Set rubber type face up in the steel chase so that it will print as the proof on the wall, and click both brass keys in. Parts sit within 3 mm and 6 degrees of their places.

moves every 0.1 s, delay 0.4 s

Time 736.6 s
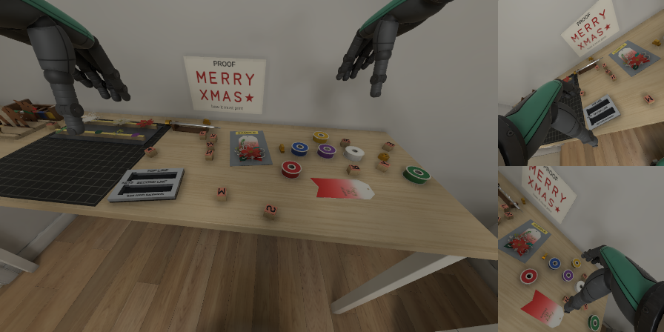C542 R556525344499600499492501600096t515488623i521606624m504606625r487607622l472604602e611523271 L445527312500600499508499400096t515512623i521394624m504394625r487393622l472396602e382517248 E495526

hold
R500496499 L500496499
R500489498e496499504 L500489498501500500500e502500506
R500479497501500500500e493495504 L501480497e504497508
R500472497e492487502 L501473498e505489506
R501470498e491483502 L500471498e507485505
R500471499e490482503 L500472499e507485505
R500478501500500500500e492485501 L500478501e506487503
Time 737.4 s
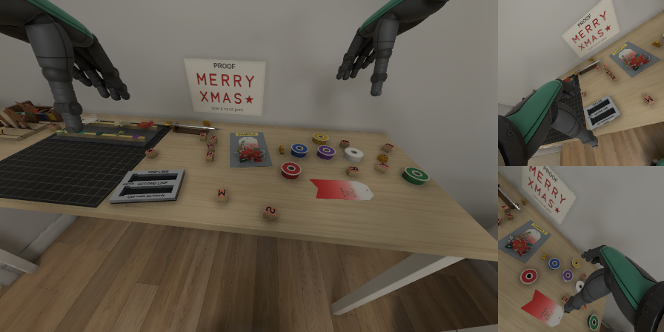C541 R556524344499600499492501600096t515488623i521606624m504606625r487607622l472604602e610526273 L445526313500600500508500400096t515512623i521394624m504394625r487393622l472396602e383520250 E495526

R500480502e493485500 L500480501e505487502
R500480501e493484499 L500480501e505486500
R500478500e492483500 L501479500e506486501
R500479500e491484500 L500479500e506487502
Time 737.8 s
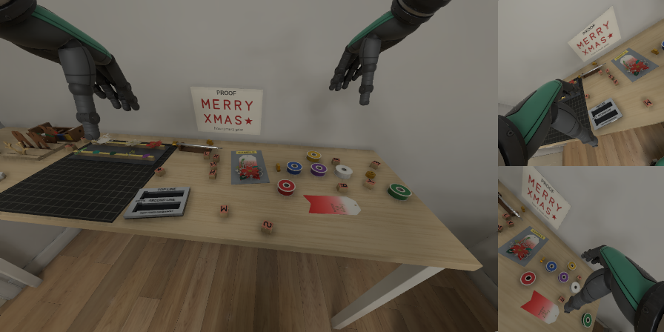C538 R556525350499600500492500600096t515488623i521606624m504606625r487607622l472604602e605532281 L445528319500600500508500400096t515512623i521394624m504394625r487393622l472396602e385527259 E495526

R499484502e492486500 L500483501e506489501
R500492502499500500500e493493500 L500491502499500500500e505496502
R500499502e494500502 L500498502e504503504
Re496503503 Le503505504
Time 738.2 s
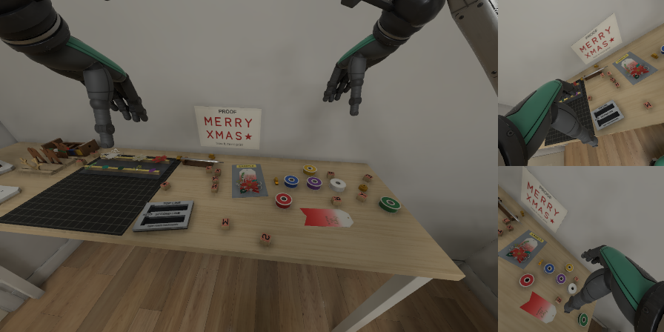C535 R555528356499600500492500600096t515488623i521606624m504606625r487607622l472604602e602537286 L444530324500600500508500400096t515512623i521394624m504394625r487393622l472396602e387533265 E495526

L500501501
hold
hold
B501499503
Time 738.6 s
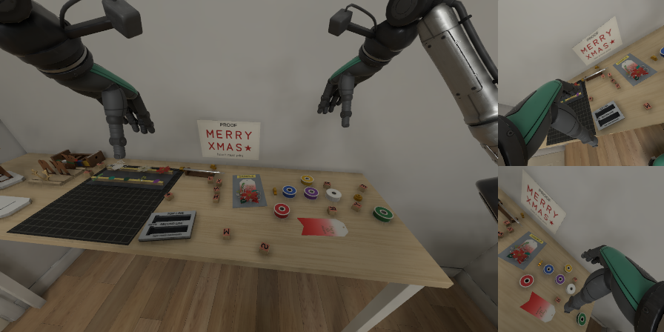C533 R555533360499600499492501600096t515488623i521606624m504606625r487607622l472604602e599541290 L444535328500600499508499400096t515512623i521394624m504394625r487393622l472396602e388538269 E495526

B505496515
B511491533
B518487551
B522484561
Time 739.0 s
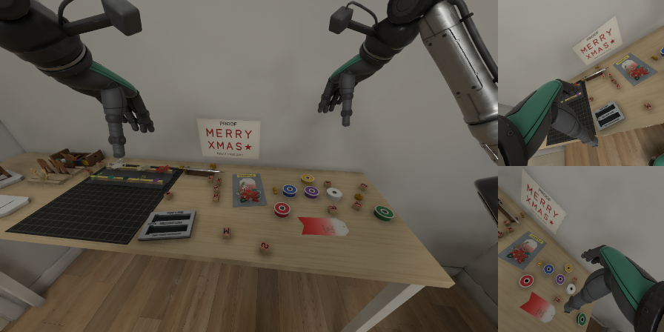C533 R555532360499600499492501600096t515488623i521606624m504606625r487607622l472604602e598541290 L444534328500600499508499400096t515512623i521394624m504394625r487393622l472396602e389538269 E495526

B522483563
B520485557
B515489545
B509493527
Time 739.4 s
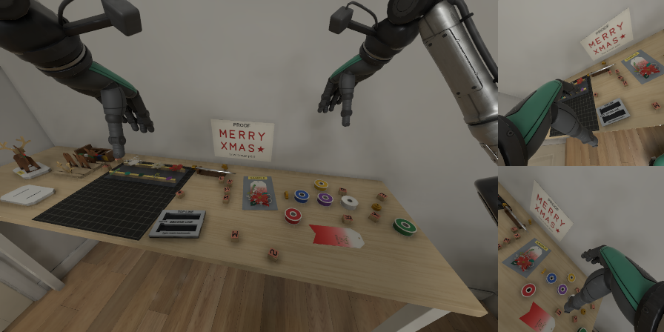C533 R555532360499600500492500600096t515488623i521606624m504606625r487607622l472604602e598541290 L444534328500600500508500400096t515512623i521394624m504394625r487393622l472396602e389538269 E495526

hold
hold
hold
hold
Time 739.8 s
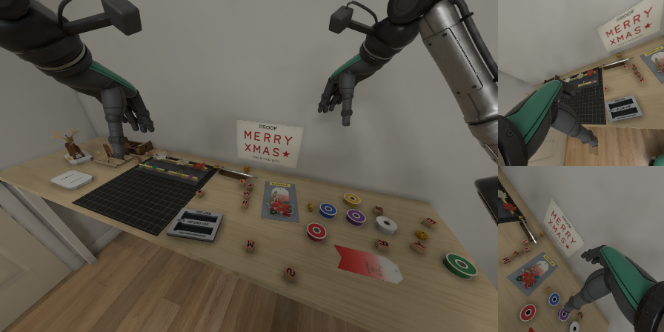C533 R555532359499600499492501600096t515488623i521606624m504606625r487607622l472604602e599541288 L444534328500600499508499400096t515512623i521394624m504394625r487393622l472396602e389538269 E495526

hold
hold
hold
hold
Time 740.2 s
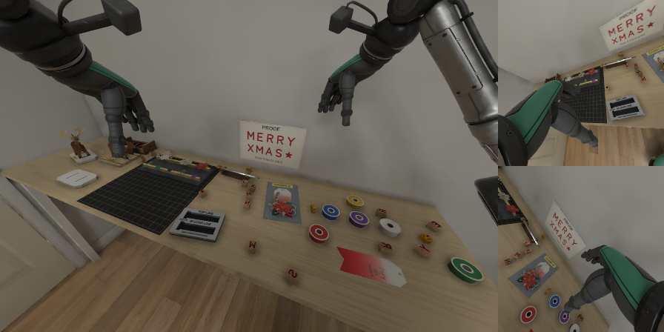C533 R555532360499600499492500600096t515488623i521606624m504606625r487607622l472604602e598541290 L444534328500600500508500400096t515512623i521394624m504394625r487393622l472396602e389538269 E495526

hold
Rm500499500
R500500500i498500500m500485500r500492501l500499501 L500500500
Ri496500500m500453485r500462496l502480507
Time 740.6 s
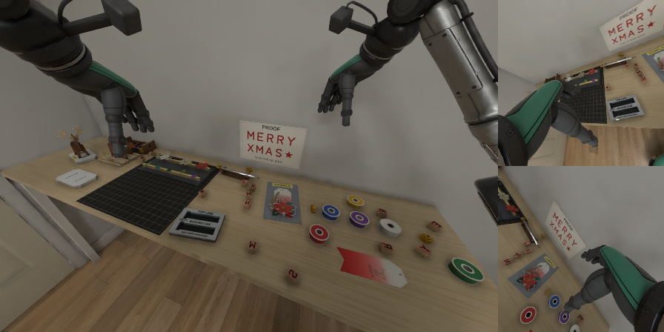C533 R555532359499600499492501600096t515488623i521606624m504606625r487607622l472604602e598541290 L444534328500600499508499400096t515512623i521394624m504394625r487393622l472396602e389538269 E495526

Ri495500500m501445465r502437471l505448498
Rm502458453r502446450l507437471
Ri498500500m502482464r502473451l505458452
Rr501495472
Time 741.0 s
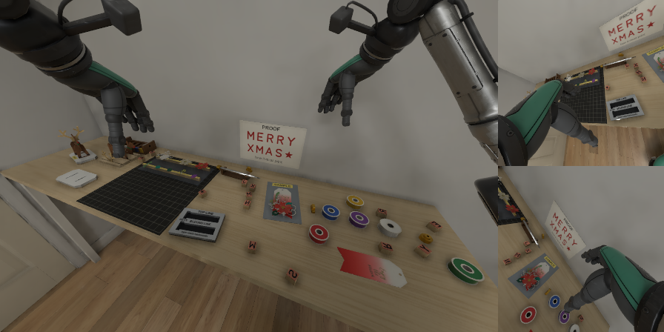C533 R555532359499600499492501600096t515488623i520606624m504597625r487602622l472603603e598541290 L444534328500600499508499400096t515512623i521394624m504394625r487393622l472396602e389538269 E495526

Rm501498494l500500482
hold
R498504500t500505501i500495501m500500499r500500499l501501498
R495512501t500511501i500489501
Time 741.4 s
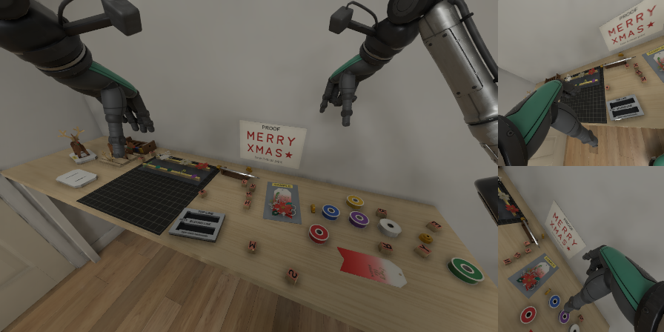C533 R555532359499600499492501600072t515488623i516604624m506544578r489540572l479537570e599541290 L444534328500600499508499400096t515512623i521394624m504394625r487393622l472396602e389538269 E495526

R490524503t500512501i500489501
R483535505500499500500t500513500i500488500
R476544508t500512500i500487500
R470549510500498500500t500513500i500487500
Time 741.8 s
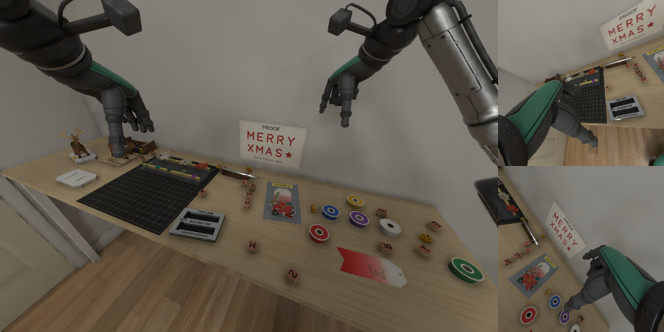C533 R554534360499600499492501600063t515493624i516599625m506544574r490540567l479539560e599543290 L444534328500600499508499400096t515512623i521394624m504394625r487393622l472396602e389538269 E495526

R465551510500498500500t500514500i500487500
R463551510501498500500t500512500i500488500
R462550511501498500500t500510500i500495500
R461550512500497500500t500501500i500496500e482518506
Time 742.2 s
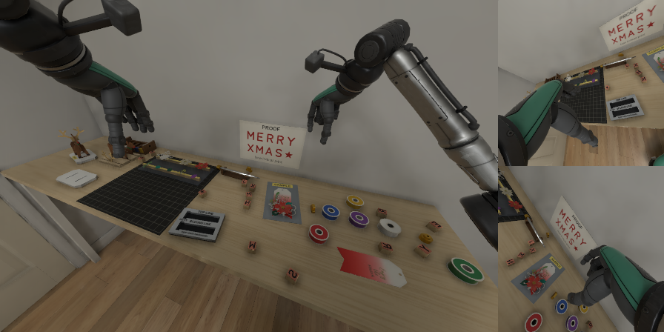C533 R547548362499600499491501600043t515507624i516585625m506544574r490540567l479539560e598548289 L444534328500600499508499400096t515512623i521394624m504394625r487393622l472396602e389538269 E495526

R460549512500497500500t500502500i500497500e480516506
R460548512501497500500t500499500i500499500
R460547512501498500500t501511498i501489498m500500499r500501498l500500499
R460547511501498500500t500502500i499499500m500500501r500500499
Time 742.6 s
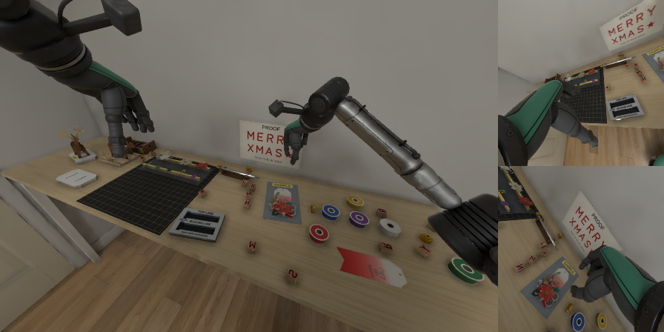C533 R530572367500600499487501599023t515521624i516574625m506544574r490540567l479539560e591559292 L444534328500600499508499400096t515512623i521394624m504394625r487393622l472396602e389538269 E495526

R462543511501498500500t500509498i500492498m500500499r500500499
R467537510t499497501i499504501m500500501r500500501
R475528508l500500501
R483519505
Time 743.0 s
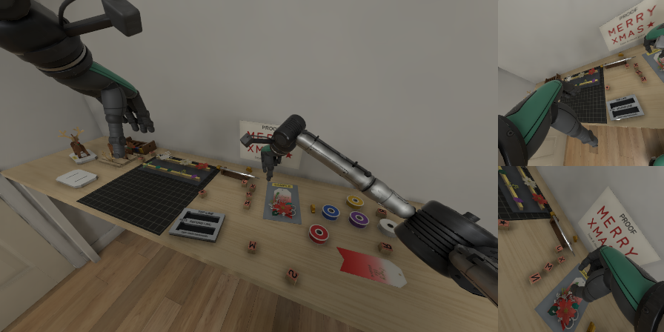C533 R513592372500600500483500599014t516526624i516566624m506544574r490540565l479539559e580567295 L444534328500600499508499400096t515512623i521394624m504394625r487393622l472396602e389538269 E495526

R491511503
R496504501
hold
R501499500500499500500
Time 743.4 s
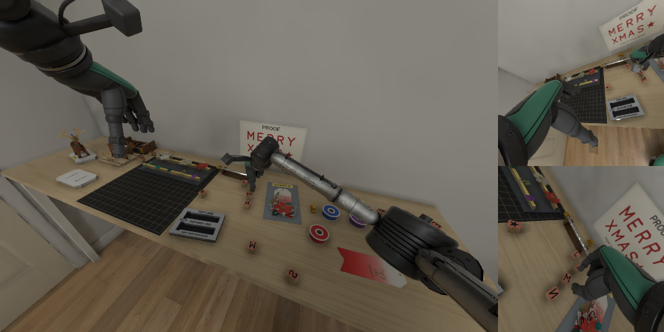C533 R503604375500600500482500598017t515524624i515569625m506543574r490540566l479539560e572570296 L444534328500600499508499400096t515512623i521394624m504394625r487393622l472396602e389538269 E495526

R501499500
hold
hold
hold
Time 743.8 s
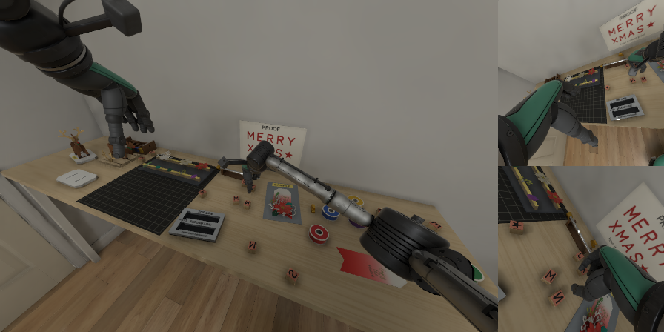C533 R501606376500600500482500598018t515523624i515570625m506544575r490540566l478539560e569571296 L444534328500600499508499400096t515512623i521394624m504394625r487393622l472396602e389538269 E495526

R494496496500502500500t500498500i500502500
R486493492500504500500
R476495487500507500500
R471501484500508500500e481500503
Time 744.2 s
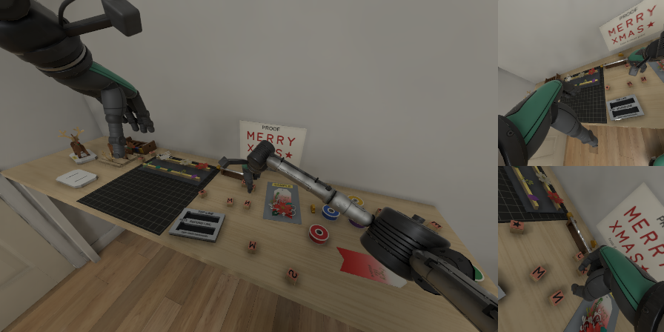C533 R501606376500600500481500598018t515523624i515570625m506544575r490540566l478539560e570571296 L444534328500600499508499400096t515512623i521394624m504394625r487393622l472396602e389538269 E495526

R476507487500506500500
R486509492500503500500
R495507497
R498503498
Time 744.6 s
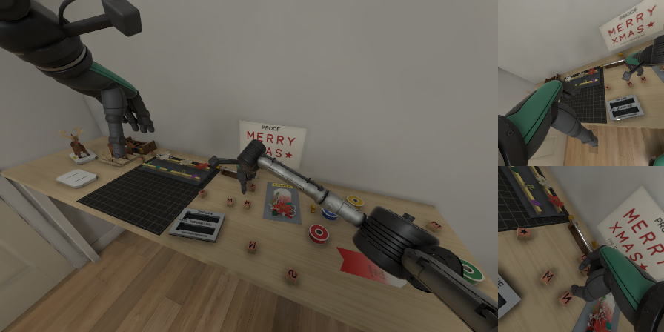C533 R494604372500600500488500599021t515522624i515572625m506544575r490540566l478539560e566571297 L444534328500600499508499400096t515512623i521394624m504394625r487393622l472396602e389538269 E495526

hold
hold
hold
R495502498500502500500
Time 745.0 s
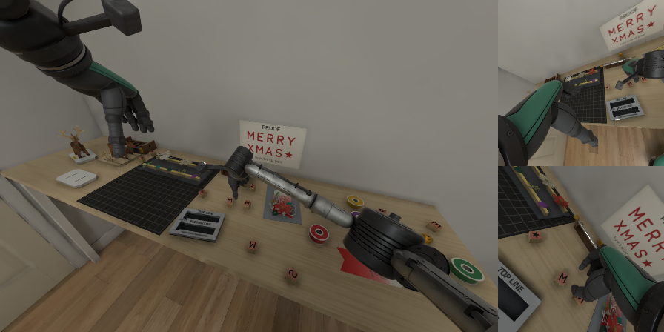C533 R489607369500600500493500600021t515522624i515572625m506544575r490540566l479539560e561572297 L444534328500600499508499400096t515512623i521394624m504394625r487393622l472396602e389538269 E495526

R490505495500504500500
R486506492500505500500
R487507493500504500500
R491510495
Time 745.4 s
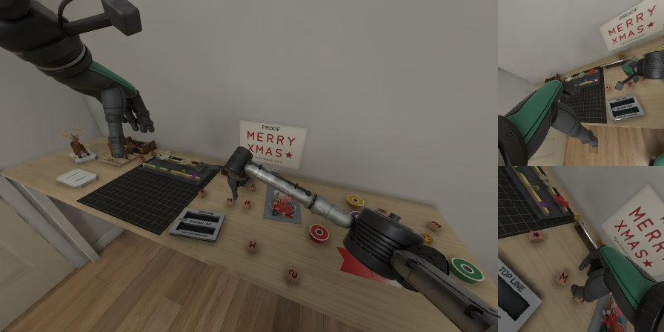C533 R489607369500600500493500600021t515522624i515572625m506544575r490540566l479539560e561572297 L444534328500600499508499400096t515512623i521394624m504394625r487393622l472396602e389538269 E495526

R497513498500501500500t501504500i500497500
R500512500t501506500i500495500
R501509500t500506500
R500505500t500505500i500495500
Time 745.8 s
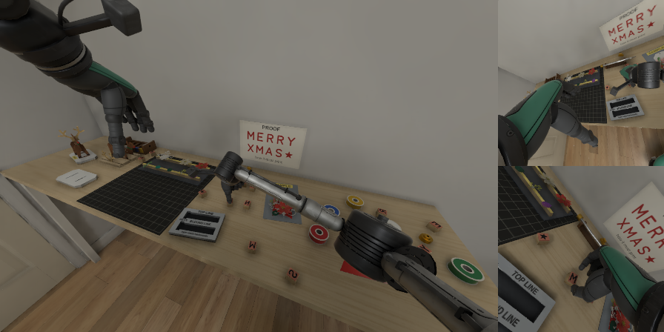C533 R484610366500600500499500600021t515521624i515572625m506544575r490540566l479539560e557573297 L444534328500600499508499400096t515512623i521394624m504394625r487393622l472396602e389538269 E495526

R500503500t500504500i500495500
Rt500499500i500495500
Rt500504499i500496499m500500499r500500499l500500499
Rt501509498i501493498m500500497r500500497l500500498
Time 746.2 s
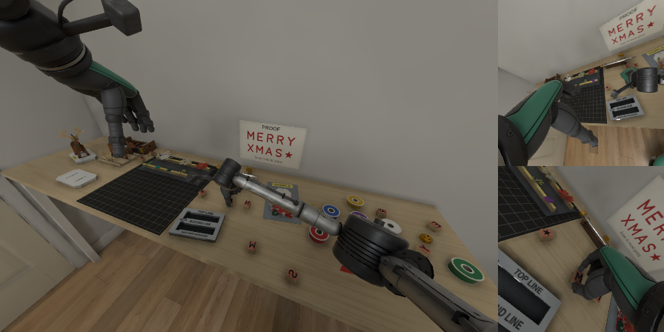C533 R483615366500600500499500600013t515527625i515567626m506544575r490540566l479539560e556575296 L444534328500600499508499400096t515512623i521394624m504394625r487393622l472396602e389538269 E495526

Rt501514497i501491497l501500497
R500498500t501512497m500500497r500500497
R500493500t501513497i502489497m500500497r500500497l501501497
R500487499i502488497m500500497r500500497
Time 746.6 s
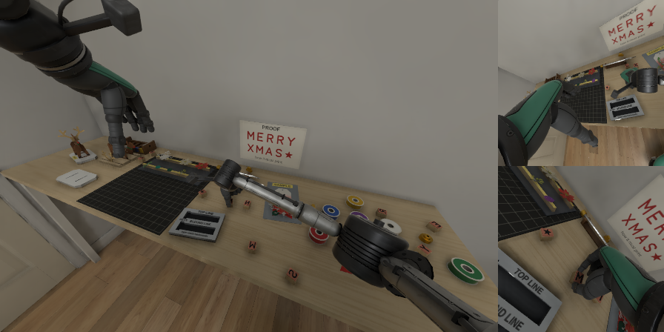C533 R483615366500600500499500600012t515527625i515565626m506544574r490540566l478539559e556575296 L444534328500600499508499400096t515512623i521394624m504394625r487393622l472396602e389538269 E495526

R497482494499502500500m500500497r500500497l500500498
R493480488498504500500m500500497r500500497l500500498
R484480477495508501500
R479483468493511501500m500500497r500501497l500501498e479494502
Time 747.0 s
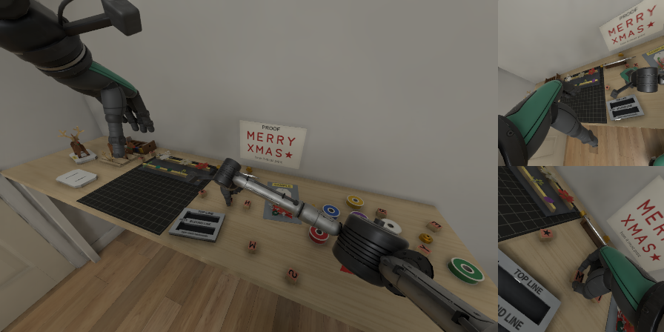C533 R483613366500600500499500600010t515529624i516565625m506544570r490540561l479540556e556574296 L444534328500600499508499400096t515512623i521394624m504394625r487393622l472396602e389538269 E495526

R477490466493511500500e478496500
R480498469494510500500m500500497l500501498
R486505477496506500500
R491507486498503500500m500501498r500501499
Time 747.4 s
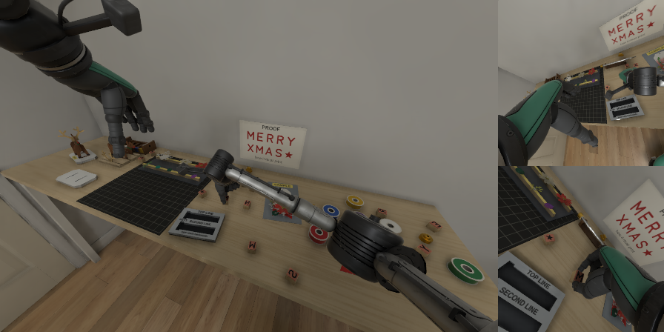C533 R479606359499600495507505600010t515529625i516565626m507544567r490540559l479540554e553573297 L444534328500600499508499400096t515512623i521394624m504394625r487393622l472396602e389538269 E495526

R496505493499501500500
hold
Rr499502499
hold
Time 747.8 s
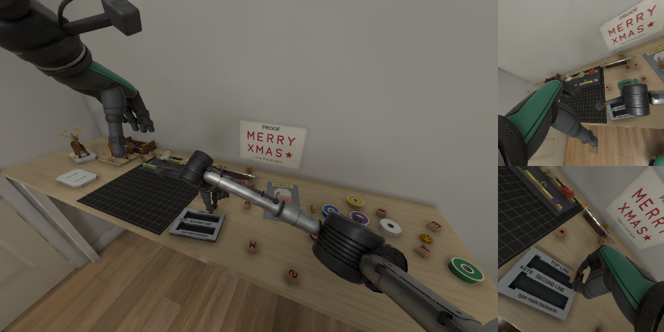C533 R472606348498599489518511598010t515529625i516565626m507544564r490541557l478541552e546573296 L444534328500600499508499400096t515512623i521394624m504394625r487393622l472396602e389538269 E495526

hold
R502502500
R504506498500501499500
R504509498
R502509499
R501508500
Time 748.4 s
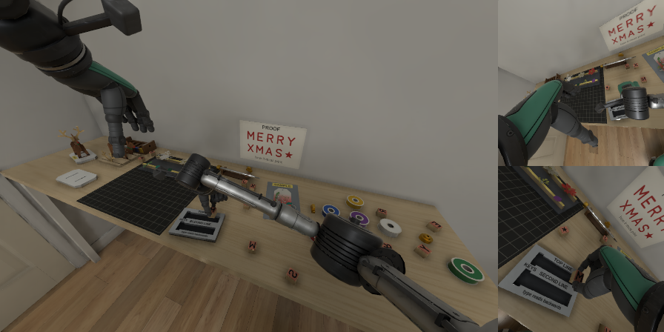C533 R471606347498599488519512597011t515529625i516565626m507545563r490543556l478542551e545574296 L444534328500600499508499400096t515512623i521394624m504394625r487393622l472396602e389538269 E495526

R501507500
R501504501
R501502502501500500500
R501501501504500499500
